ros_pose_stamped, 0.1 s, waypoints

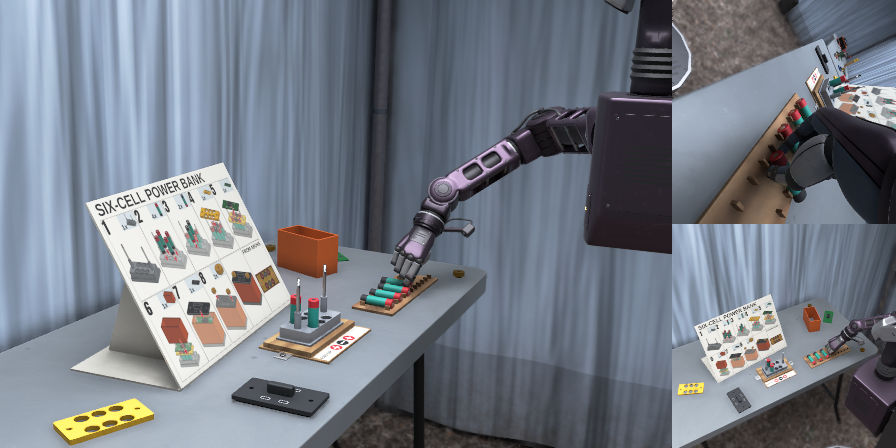R 461 -237 19, 29 -1 -96, 4 100 0, 7, tips 12 26 105, 13 55 105, 5 37 62, -8 34 55, -18 33 50. Base. Camera 98 1244 505, 32 -92 -23, -94 -34 3
pose: {position: {x: 0.4610, y: -0.2366, z: 0.0189}, orientation: {x: 0.020, y: 0.989, z: -0.003, w: 0.147}}
gripper: {position: 0.0068}
thumb: {thumb_x: 0.0124, thumb_y: 0.0263, thumb_z: 0.1047}
index: {index_x: 0.0126, index_y: 0.0547, index_z: 0.1051}
middle: {middle_x: 0.0054, middle_y: 0.0366, middle_z: 0.0623}
ring: {ring_x: -0.0082, ring_y: 0.0340, ring_z: 0.0547}
little: {little_x: -0.0183, little_y: 0.0330, little_z: 0.0495}
base: {forward: 0.0000, left: 0.0000, turn_left: 0.000}

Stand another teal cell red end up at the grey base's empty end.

pose: {position: {x: 0.4618, y: -0.2364, z: 0.0185}, orientation: {x: 0.020, y: 0.989, z: -0.003, w: 0.147}}
gripper: {position: 0.0043}
thumb: {thumb_x: 0.0124, thumb_y: 0.0281, thumb_z: 0.1041}
index: {index_x: 0.0128, index_y: 0.0528, index_z: 0.1048}
middle: {middle_x: 0.0054, middle_y: 0.0366, middle_z: 0.0603}
ring: {ring_x: -0.0082, ring_y: 0.0340, ring_z: 0.0530}
little: {little_x: -0.0182, little_y: 0.0330, little_z: 0.0490}
